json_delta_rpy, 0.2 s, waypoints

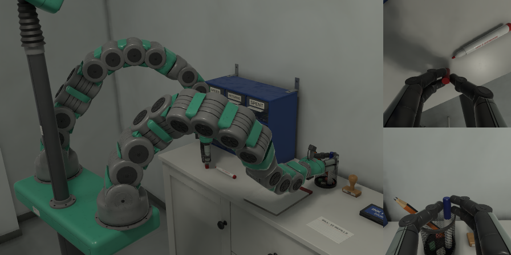R 716 -573 127, 99 -11 -1, -11 -99 2, 11, tips 0 -15 145, 12 13 146, -12 14 146. L 537 -123 39, 0 -1 -100, -64 -77 0, 3, tips 0 12 145, 12 -9 146, -12 -9 146. Camera -593 -1223 820, 64 67 -37, 71 -70 -5

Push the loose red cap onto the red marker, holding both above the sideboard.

{"right": {"grip": 0.10, "thumb": {"thumb_x": 0.0, "thumb_y": -0.6, "thumb_z": -0.2}, "index": {"index_x": 0.0, "index_y": 2.0, "index_z": 0.0}, "middle": {"middle_x": 0.0, "middle_y": 0.9, "middle_z": 0.0}}, "left": {"position": {"x": -0.2, "y": 0.2, "z": 0.9}, "rotation": {"roll": 0.3, "pitch": 0.4, "yaw": 0.6}, "grip": 0.00, "thumb": {"thumb_x": 0.0, "thumb_y": -19.7, "thumb_z": -9.8}, "index": {"index_x": 0.0, "index_y": 16.0, "index_z": -8.0}, "middle": {"middle_x": 0.0, "middle_y": 17.0, "middle_z": -8.0}}}
